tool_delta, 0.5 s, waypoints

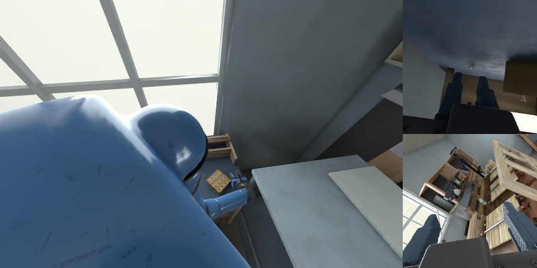R 482 93 -685, 40 1 -92, -67 69 -28, 94. L 227 878 451, -12 57 81, -99 0 -14, 24. Base. Head 62 46. Camera 1762, 0 72 69, 100 0 0

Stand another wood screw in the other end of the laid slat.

R500500500 L512500509501501501500
